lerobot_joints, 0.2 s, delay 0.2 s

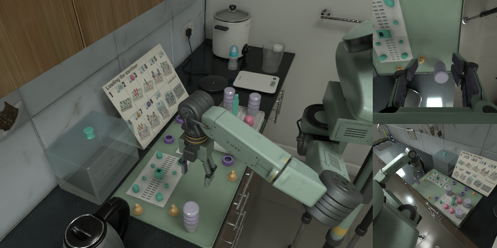R joints -90 109 66 107 64 106 80, 585 220 1030, 0 -1 -100, -97 26 0, 70. Torso joints 615. Base. Camera 461 786 1701, 20 -75 -64, -97 -24 -2
{"j1.pos": -89.5, "j2.pos": 108.9, "j3.pos": 66.4, "j4.pos": 106.6, "j5.pos": 63.7, "j6.pos": 105.7, "j7.pos": 80.1, "grip.pos": 58, "t1.pos": 615.1, "forward.pos": 0.0, "left.pos": 0.0, "turn_left.pos": 0.0}

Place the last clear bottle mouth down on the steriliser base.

{"j1.pos": -93.1, "j2.pos": 106.6, "j3.pos": 71.0, "j4.pos": 101.1, "j5.pos": 69.4, "j6.pos": 104.6, "j7.pos": 91.3, "grip.pos": 58, "t1.pos": 617.5, "forward.pos": -0.1, "left.pos": 0.2, "turn_left.pos": 0.0}
